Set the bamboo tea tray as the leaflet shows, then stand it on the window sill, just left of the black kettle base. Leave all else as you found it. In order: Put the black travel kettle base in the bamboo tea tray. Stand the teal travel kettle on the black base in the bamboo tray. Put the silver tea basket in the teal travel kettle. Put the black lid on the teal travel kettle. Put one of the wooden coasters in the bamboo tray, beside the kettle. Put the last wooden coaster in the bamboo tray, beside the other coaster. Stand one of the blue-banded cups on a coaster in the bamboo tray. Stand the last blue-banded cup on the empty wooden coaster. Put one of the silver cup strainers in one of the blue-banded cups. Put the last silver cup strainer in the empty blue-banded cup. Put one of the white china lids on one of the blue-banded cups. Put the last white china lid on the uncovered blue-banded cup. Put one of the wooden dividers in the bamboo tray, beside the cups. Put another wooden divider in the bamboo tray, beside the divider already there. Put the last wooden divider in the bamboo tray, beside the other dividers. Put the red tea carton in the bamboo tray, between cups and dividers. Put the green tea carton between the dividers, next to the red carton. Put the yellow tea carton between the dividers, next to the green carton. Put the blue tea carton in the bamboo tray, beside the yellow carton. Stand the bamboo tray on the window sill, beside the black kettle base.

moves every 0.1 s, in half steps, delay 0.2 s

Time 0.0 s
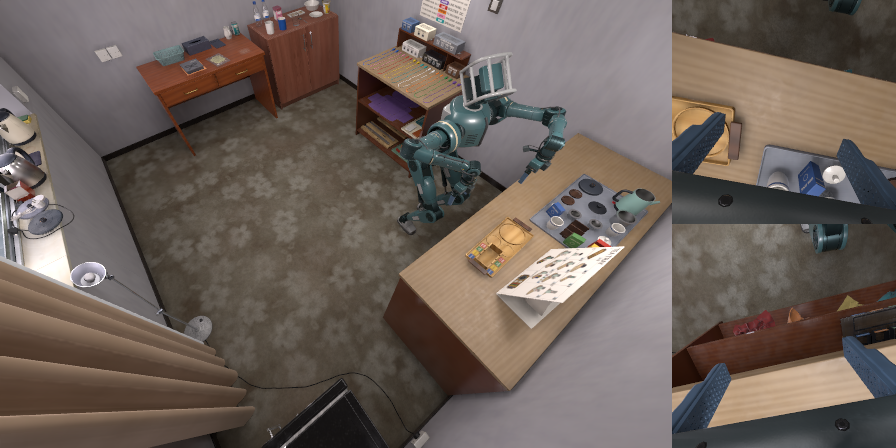C558 R652792472501600500581499558110e581727496 L739773490501600501581499559110e774731554

hold
R500494500 L500494500
R500480500e500482500 L500480500e500482500
R500464500e500464500 L500464500e500464500
R500454500e500456500 L500454500e500454500
R500452500e500454502 L500452500e498454500
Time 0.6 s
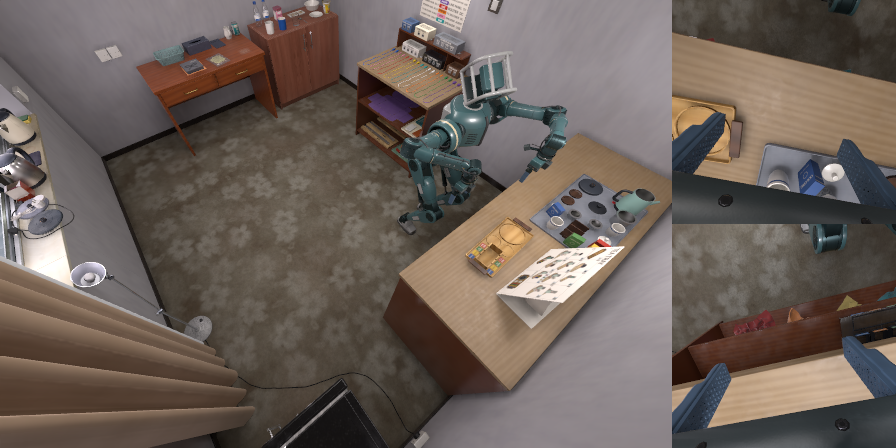C558 R652787472501600500581499558110e581723496 L739768490501600501581499559110e774727555

R500456500e500458502 L500454500e498458500
R500464500e500462500 L500464500e500464500
R500476500e499468496 L500478500e504470499
R500492500
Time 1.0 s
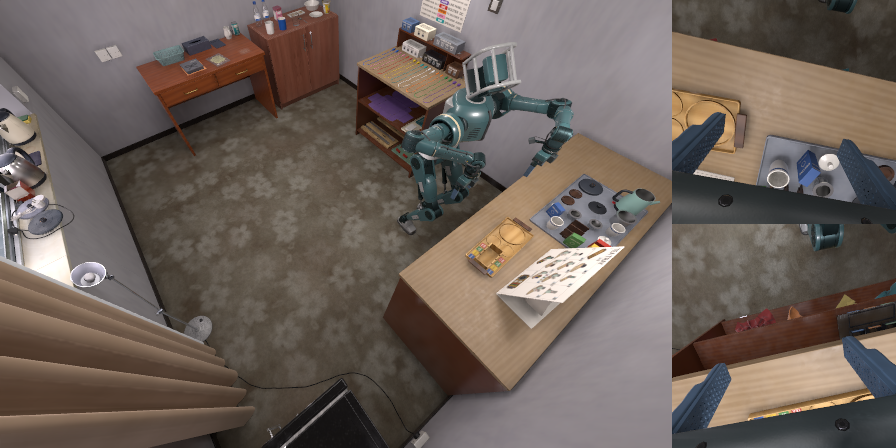C558 R652778472501600500581499558110e581714496 L739759490501600501581499559110e774718555

hold
hold
hold
hold
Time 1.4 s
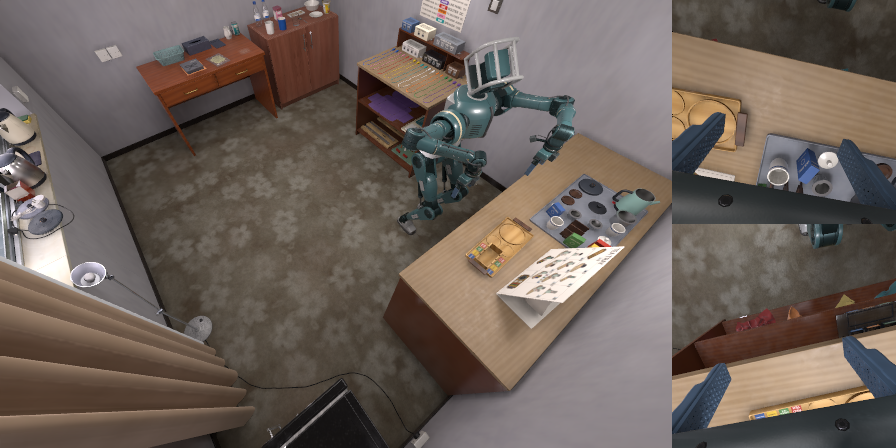C558 R652777472501600501581499558110e581712496 L739758490501600501581499559110e774716554

hold
L496500499500498502500
L490500499499494506500
L484502498498490512500e505498505
L477502497498486516500e505494507
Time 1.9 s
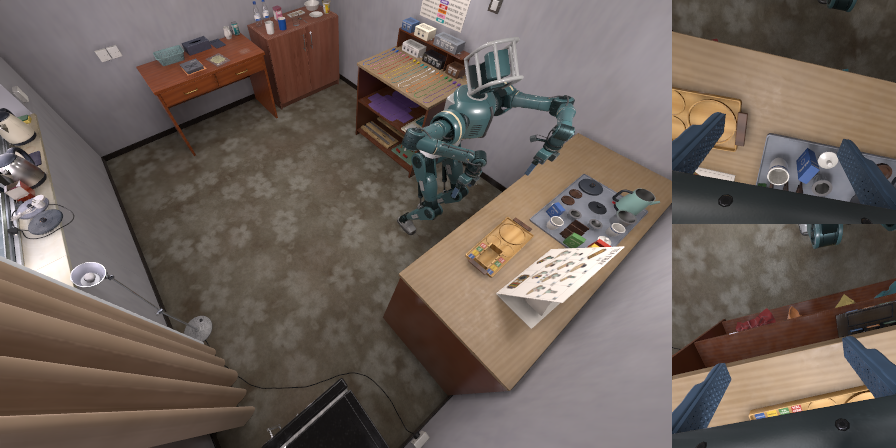C558 R652777472501600500581499558110e581712496 L739758490500600501580500560110e774716554

L471498496497482523500e507496507
L463496493498478529500e509498509
L459494494499472533500e512498510
L452488493502466538500e514496516
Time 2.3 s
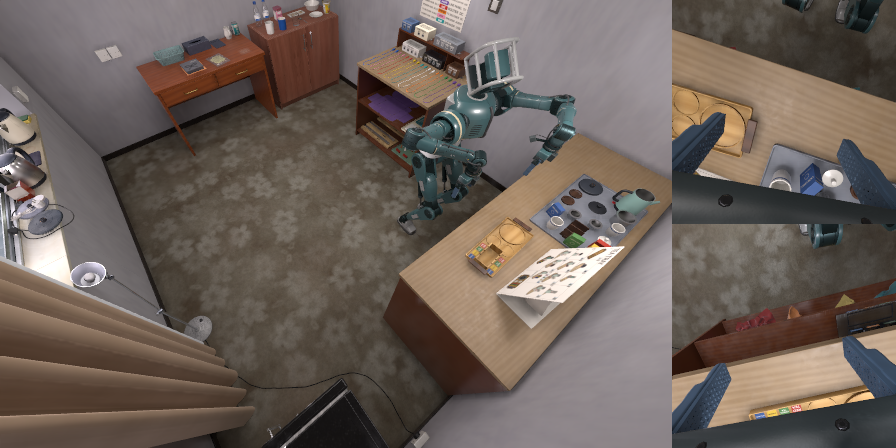C558 R652777472501600500581499558110e581712496 L733758489485599498572512569110e776715556

L448480489504460544500e512496512
L447470485507454549500e517498518
L449460483512450555500e519498519
L452452479517444560500e519498519
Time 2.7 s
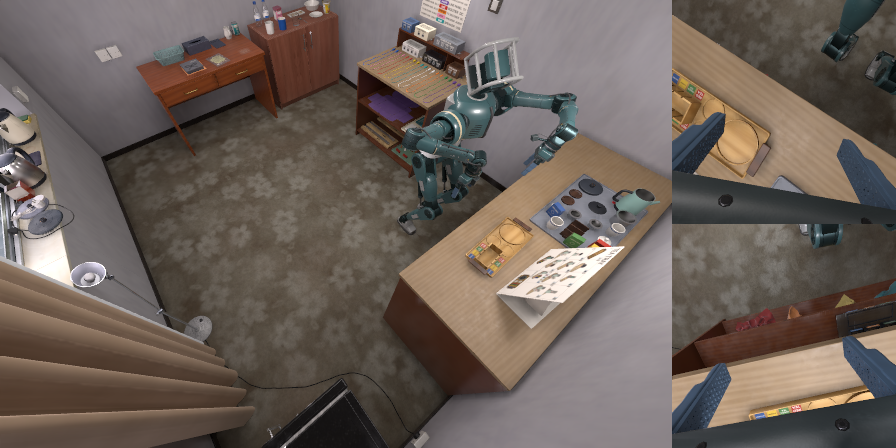C558 R652777472501600500581499558110e581712496 L722755487458590491543528586110e779714559

L461442471521440564500e519496521
L472430464528436569500e520498523
L488424457535432574500e520496525
L507420449540430581500e520496527
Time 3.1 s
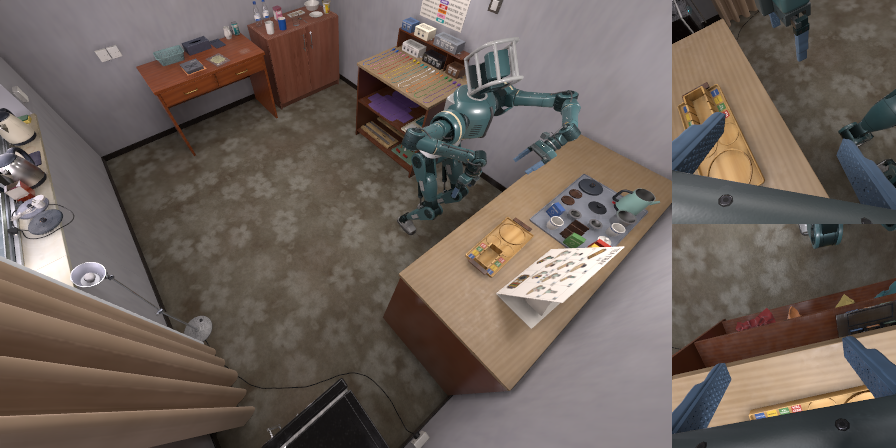C558 R652777472501600500581499558110e581712496 L713743481428566476489523597110e782713563

L530420443545428584500e520496527
L556426437549426590500e520496527
L579436434552426595500e520498529
L604448434555426597500
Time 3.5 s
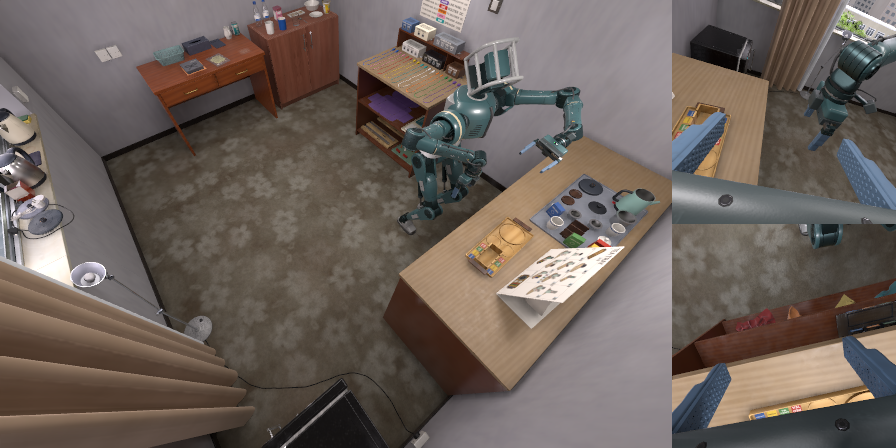C558 R652777472501600500581499558110e581712496 L716726470420529448441470575110e786712570

L620460438550426596500
L626470447541428589500
L621478458531430576500
L617480469523432563500e497480510
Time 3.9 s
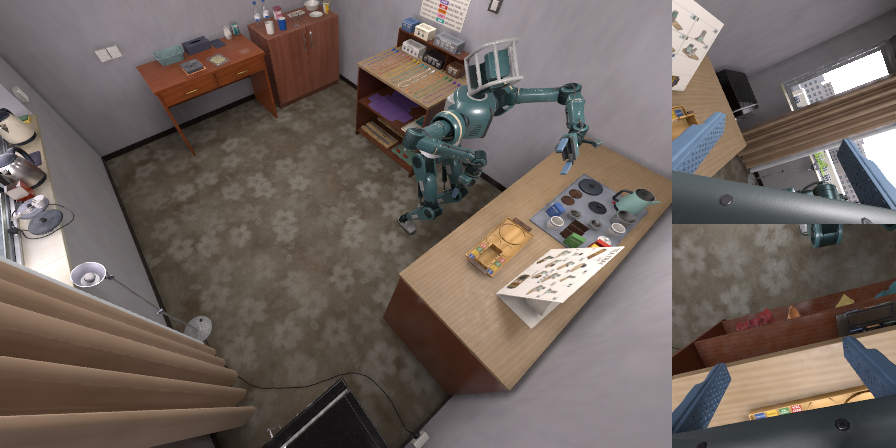C558 R652777472501600500581499558110e581712496 L739716456448506415459411519110e790711575

L607482482520434552500e493478507
L600490496518436544500e490478503
L594500509518438542500
L592508521518440544500
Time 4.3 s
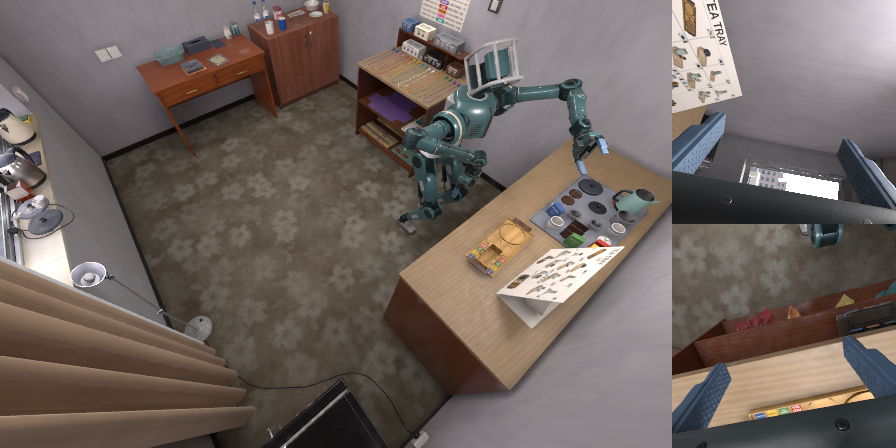C558 R652777472501600500581499558110e581712496 L765712450494508401503400491110e789706577

L594520533521438545500
L597536544522438551500
L595550553522438557500
L588564560523438561500
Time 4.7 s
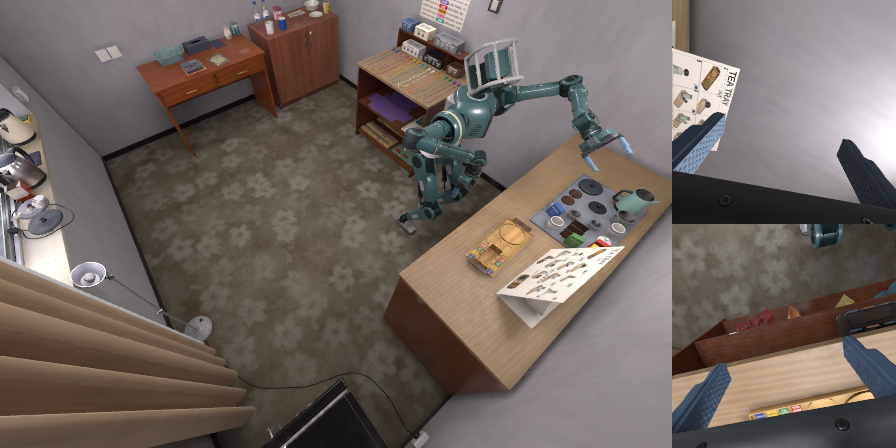C558 R652777472501600500581499558110e581712496 L786715456533528410542410488110e787703578

L572574566524440565500
L554576567526446565500
L536572568525452561500
L517564564524458555500
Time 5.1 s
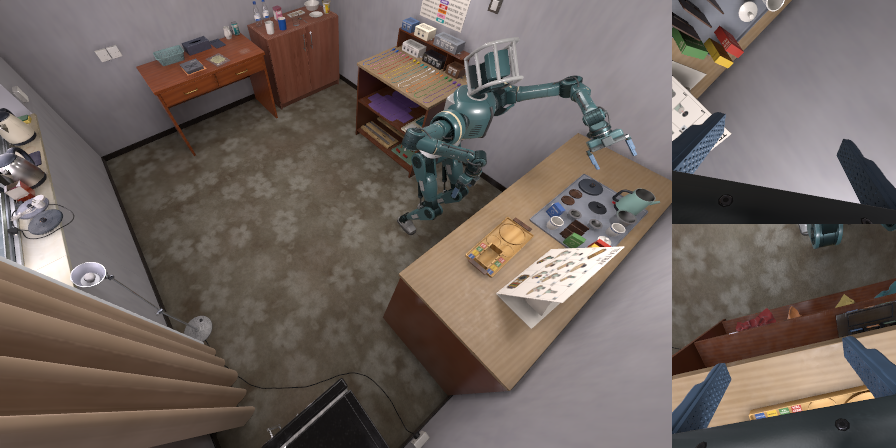C558 R652777472501600500581499558110e581712496 L803730470547562437581442504110e789706578

L505554560524464551500
L496544555523470547500
L491536548520476540500
L488526540517480534500
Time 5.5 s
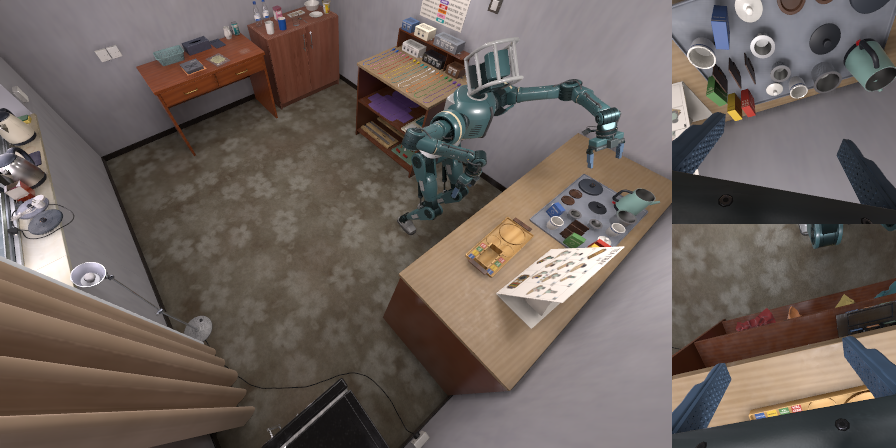C558 R652777472501600500581499558110e581712496 L807743484531588463594477524110e791710577

L489518534514484526500
L490512526511488521500
L492508517508492515500
L495504509505496507500
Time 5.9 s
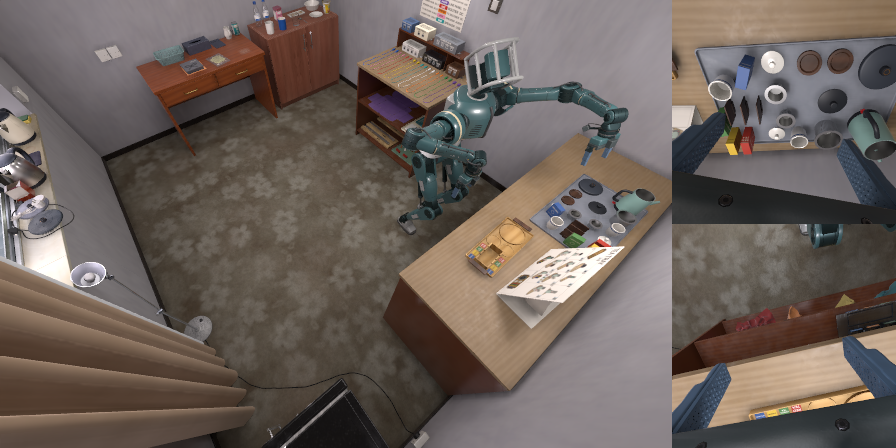C558 R652777472501600500581499558110e581712496 L804748492513597477593496536110e792713578

hold
hold
hold
B500500498
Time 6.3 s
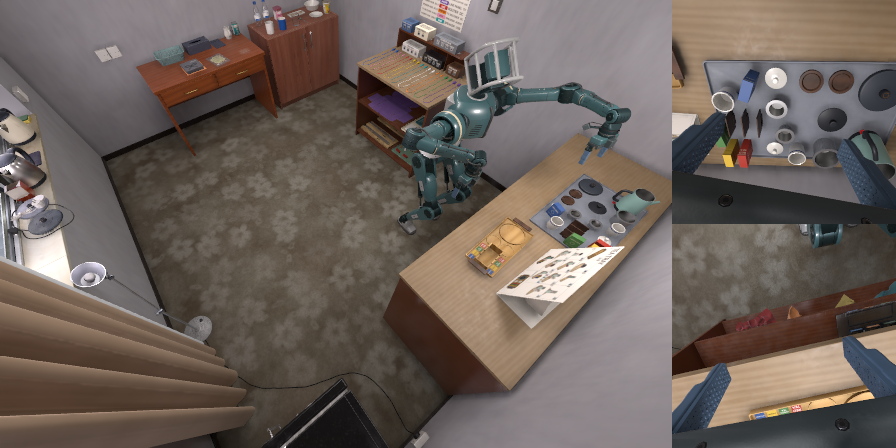C558 R652777472501600500581499558110e581712496 L803749494509598481592500539110e792713577

B501501492
L500500500 B501503482
B502505471
B503507462
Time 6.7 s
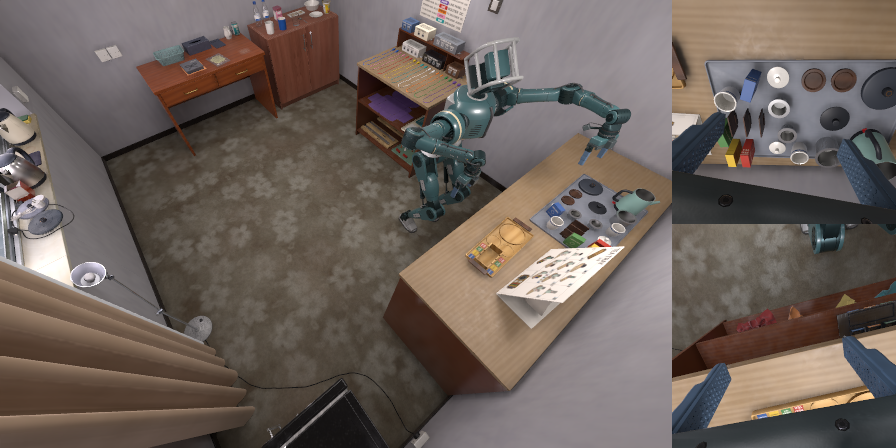C558 R650777472501600500583499556110e580712498 L801749491508598481593500536110e792713574

B503508454
L500502500500500502500 B504509445
B504510438
L500500500 B505511432
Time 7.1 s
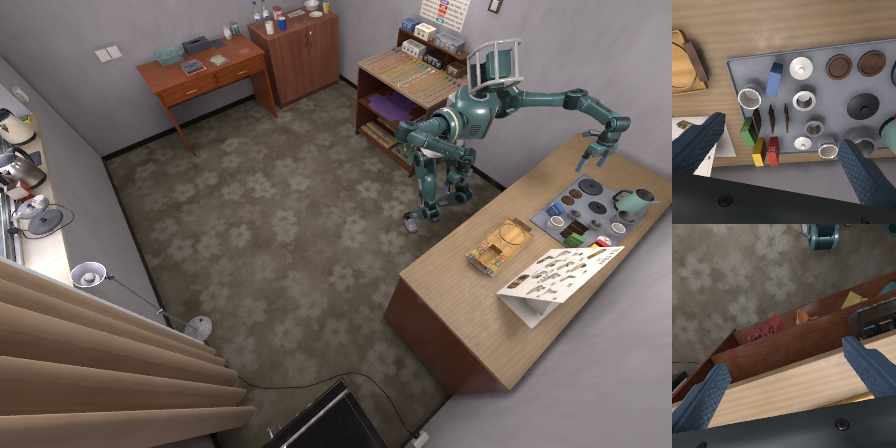C558 R637777478501600500590499544110e572712513 L790749475505598480597500523110e793713559

B505511428
B506512424
B506513422
B506513421
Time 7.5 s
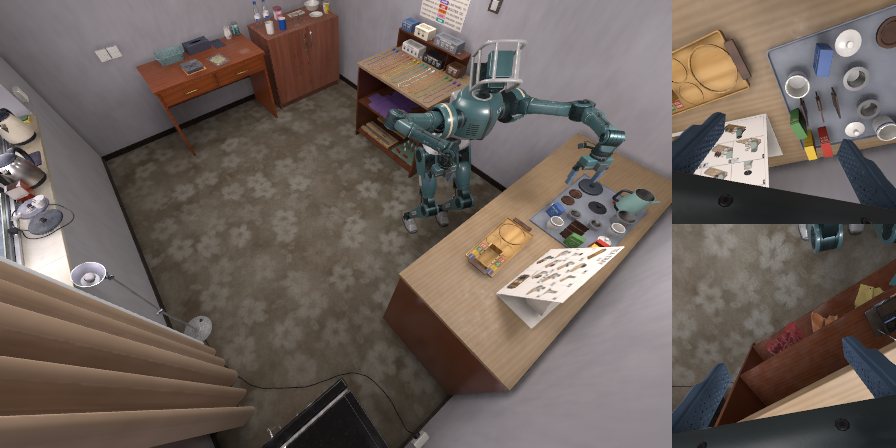C558 R619777489501600500597499524110e563712538 L768749453500598479600500501110e789713534

B506512422
B506512424
B505512427
B505511430
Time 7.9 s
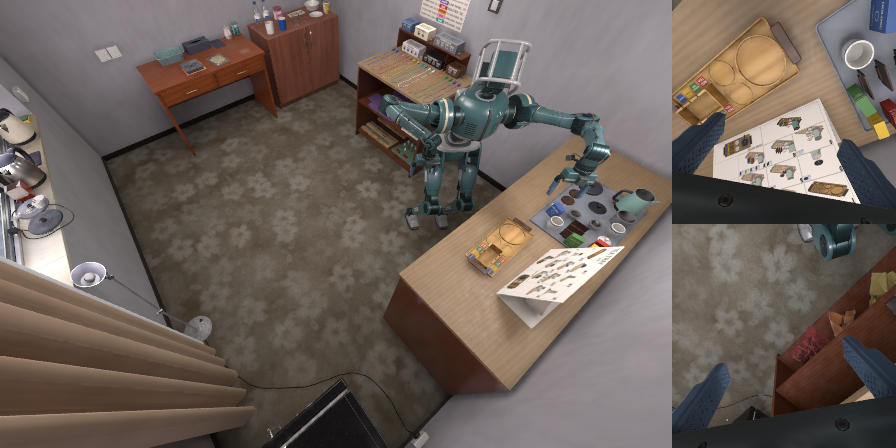C558 R603777506501600500600499500110e560712567 L739749436495598480597500478110e778713510

B505510436
B504509443
B503508452
B503507460
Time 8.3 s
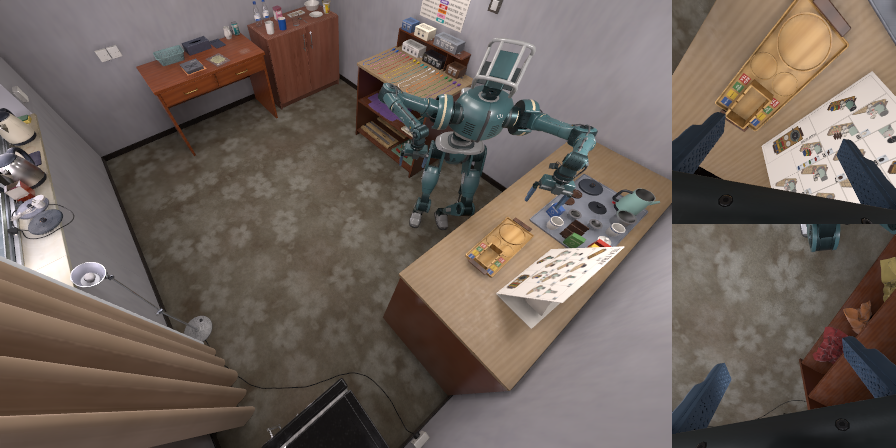C558 R593777522501600500598499480110e563712591 L712749427491598481591500459110e766713491

B502505469
B502503479
B501502489
hold
